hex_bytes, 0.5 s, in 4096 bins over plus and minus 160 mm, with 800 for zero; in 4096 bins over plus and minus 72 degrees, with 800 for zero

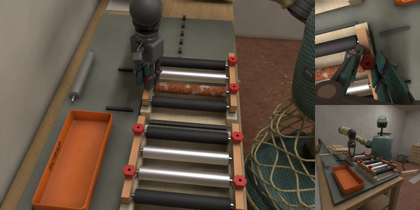R -32 685 834, -1 100 -1, -80 0 59, 27. Base. Camera 814, 0 69 73, 100 0 0

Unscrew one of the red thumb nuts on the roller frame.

7F08027FB7FF7F0916A84800800800
